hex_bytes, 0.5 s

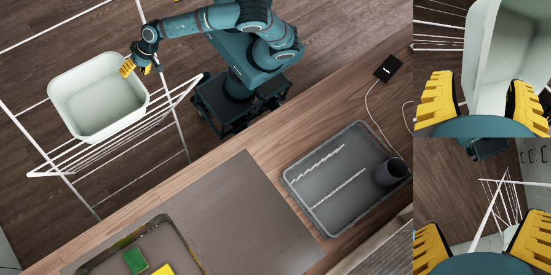R -74 1059 990, 0 100 0, 37 0 -93, 87. L -212 1223 739, -43 85 -30, -69 -53 -49, 66. Camera 2365, 4 93 37, 100 -5 0

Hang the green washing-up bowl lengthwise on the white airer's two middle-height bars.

80080080080080080000A7F6A634167F87FB805001
